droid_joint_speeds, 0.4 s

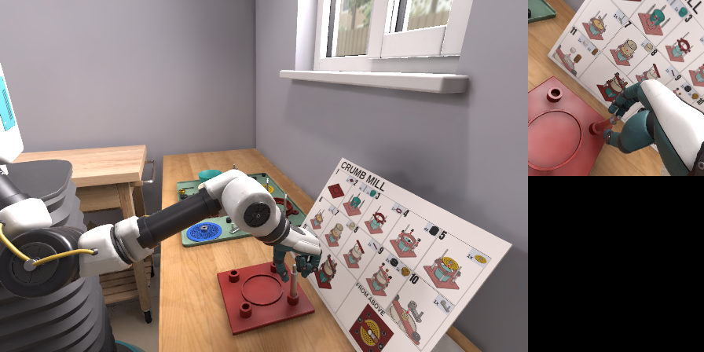R joints 26 31 83 33 -70 -3, 564 -433 92, 3 2 -100, 100 0 3, 26, tips 15 26 124, 24 67 125, 6 68 125, -10 40 64, -22 39 57. Torso joints 370. Base. Camera 284 -823 490, 44 82 -36, 88 -47 1

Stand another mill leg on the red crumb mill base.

[0.17, -0.09, 0.27, -0.17, -0.42, 0.19, 0.73, 0.000, 0.000, 0.000, 0.000, 0.000, 0.000, 0.000, 0.000, 0.000, 0.000, -0.001, 0.003, 0.001, -0.001, 0.005, 0.000, 0.000, 0.000, 0.000]
